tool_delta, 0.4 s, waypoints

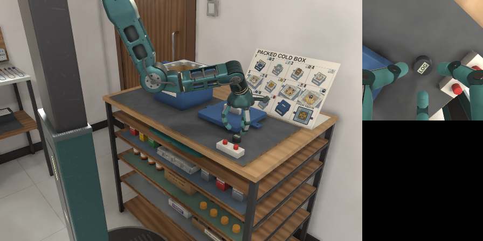R 219 506 982, 0 100 0, -65 0 -76, 50, tips 0 -33 152, 28 16 153, -29 17 152. Base. Camera 1438, 0 44 90, 100 0 0

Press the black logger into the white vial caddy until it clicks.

R500501543500500500501t500500501i500500500m500500500 B500500500
